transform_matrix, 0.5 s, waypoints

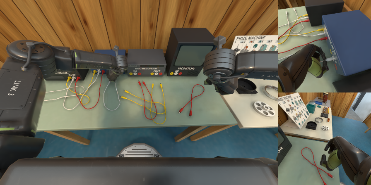R 386 -341 982, 40 -8 -91, -20 -98 0, 7, tips 18 31 107, 18 63 108, 6 43 75, -10 40 66, -22 39 60. L 598 157 841, 52 -19 -83, 7 -96 26, 0, tips 18 -37 106, 21 -54 108, 7 -45 63, -10 -43 56, -22 -42 51. Base. Head 0 54. Camera 93 -1 1324, 59 0 -81, 0 -100 0
right matrix: 0.895 -0.196 0.400 0.386 -0.180 -0.981 -0.078 -0.341 0.407 -0.002 -0.913 0.982; gripper: 0.007; thumb: 0.018 0.031 0.107; index: 0.018 0.063 0.108; middle: 0.006 0.043 0.075; ring: -0.010 0.040 0.066; little: -0.022 0.039 0.060
left matrix: 0.850 0.072 0.521 0.598 0.196 -0.963 -0.186 0.157 0.488 0.260 -0.833 0.841; gripper: 0.000; thumb: 0.018 -0.037 0.106; index: 0.021 -0.054 0.108; middle: 0.007 -0.045 0.063; ring: -0.010 -0.043 0.056; little: -0.022 -0.042 0.051
base: 0.000 0.000 0.000
head: 0.001 0.941

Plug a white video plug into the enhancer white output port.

right matrix: 0.896 -0.196 0.399 0.387 -0.180 -0.981 -0.078 -0.341 0.407 -0.002 -0.914 0.981; thumb: 0.018 0.032 0.107; middle: 0.006 0.044 0.075; ring: -0.010 0.040 0.065; little: -0.021 0.039 0.059
left matrix: 0.848 0.067 0.526 0.598 0.194 -0.963 -0.189 0.158 0.493 0.262 -0.829 0.841; thumb: 0.019 -0.046 0.102; index: 0.021 -0.046 0.103; middle: 0.007 -0.045 0.062; ring: -0.010 -0.043 0.057
base: 0.000 0.000 -0.001
head: -0.001 0.941
